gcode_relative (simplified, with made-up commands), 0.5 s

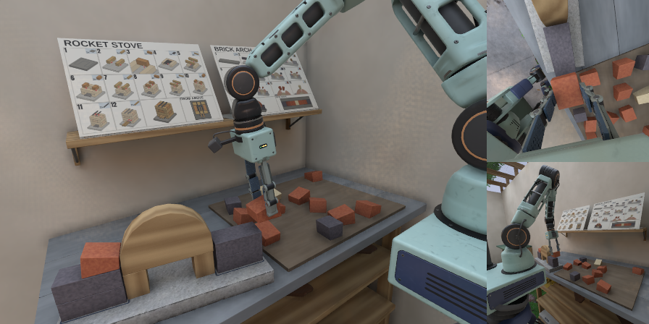R 389 184 959, 0 -17 -99, 99 -12 2, 55. Base. Camera -68 524 1222, 81 -51 -27, -54 -84 -5

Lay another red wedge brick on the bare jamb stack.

G91 G1 X15.8 Y73.5 Z-2.6 A0.0 B0.9 C-4.1 S46.2
